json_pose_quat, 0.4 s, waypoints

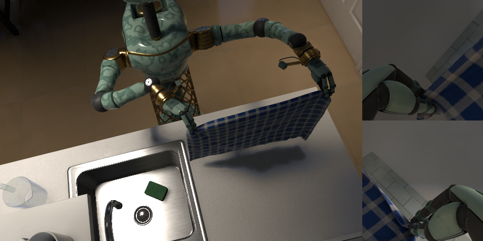R 490 53 1286, 71 33 -62, 56 26 79, 0, tips 12 33 105, 18 42 105, 2 40 105. L 489 490 1287, 77 16 -61, -60 -13 -79, 0, tips 13 -34 106, 19 -43 106, 3 -38 105. Camera 874 36 2182, -42 -1 -91, 21 97 -11
{"right": {"position": [0.490, 0.053, 1.286], "rotation": [0.235, 0.484, 0.758, 0.369], "gripper": 0.000, "thumb": [0.012, 0.033, 0.105], "index": [0.018, 0.042, 0.105], "middle": [0.002, 0.040, 0.105]}, "left": {"position": [0.489, 0.490, 1.287], "rotation": [0.340, -0.698, 0.565, -0.277], "gripper": 0.000, "thumb": [0.013, -0.034, 0.106], "index": [0.019, -0.043, 0.106], "middle": [0.003, -0.038, 0.105]}}

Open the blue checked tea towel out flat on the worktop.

{"right": {"thumb": [0.016, 0.062, 0.090], "index": [0.016, 0.024, 0.096], "middle": [0.004, 0.032, 0.101]}, "left": {"position": [0.488, 0.491, 1.287], "thumb": [0.017, -0.067, 0.090], "index": [0.015, -0.021, 0.095], "middle": [0.005, -0.028, 0.099]}}
